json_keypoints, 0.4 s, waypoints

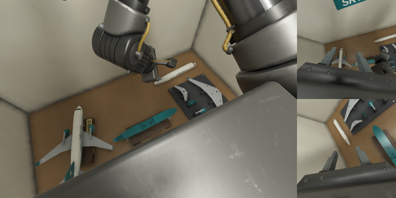R 432 -220 334, 29 -51 -81, -85 26 -46, 56. L 484 19 638, 50 5 -87, -37 -89 -26, 62. Base. Head -26 61. Camera 109 -27 765, 44 -21 -87, -44 -90 0
{"right": {"points": [397.3, -158.9, 431.3, 464.1, -230.0, 351.6, 399.6, -210.1, 316.3]}, "left": {"points": [424.5, 13.1, 741.9, 469.3, -17.6, 627.3, 499.2, 55.6, 648.6]}, "base": [0.0, 0.0, 0.000], "head": [-0.450, 1.059]}

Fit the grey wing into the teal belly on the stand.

{"right": {"points": [422.0, -236.3, 392.9, 485.4, -320.4, 310.6, 392.9, -263.6, 265.3]}, "left": {"points": [425.2, 11.4, 741.6, 470.0, -19.2, 627.0, 499.9, 54.0, 648.4]}, "base": [0.1, 0.0, 0.001]}
